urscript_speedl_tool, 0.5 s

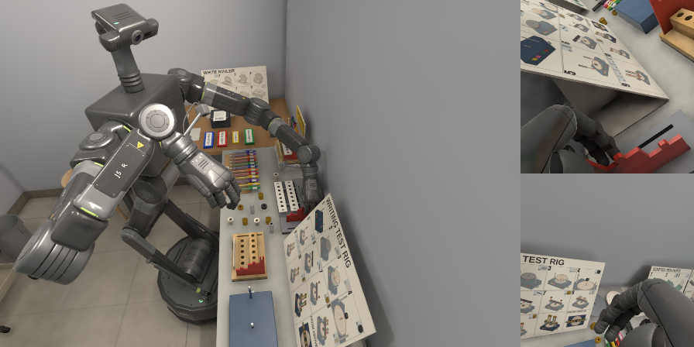R -98 462 424, 12 99 4, 81 -7 -58, 13, tips 15 33 124, 24 61 125, 7 61 125, -10 40 66, -21 39 60. L 153 841 709, 0 100 0, -9 0 100, 12, tips 15 -33 124, 24 -61 126, 6 -61 125, -9 -40 66, -21 -39 60. Base. Camera 928, -3 67 74, 100 4 0

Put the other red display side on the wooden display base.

speedl(in_tool([0.000, 0.000, 0.000, 0.00, 0.00, 0.00]), a=5) # right
rq_move(223) # right
set_thumb([0.000, 0.000, 0.000]) # right
set_index([0.000, 0.000, 0.000]) # right
set_middle([0.000, 0.000, 0.000]) # right
set_ring([0.000, 0.000, 0.000]) # right
set_little([0.000, 0.000, 0.000]) # right
speedl(in_tool([0.000, 0.000, 0.000, 0.00, 0.00, 0.00]), a=5) # left
rq_move(251) # left
set_thumb([0.000, -0.011, 0.001]) # left
set_index([0.000, 0.016, -0.002]) # left
set_middle([0.000, 0.011, -0.002]) # left
set_ring([0.000, 0.000, 0.000]) # left
set_little([0.000, 0.000, 0.000]) # left
set_base([0.000, 0.000, 0.000])
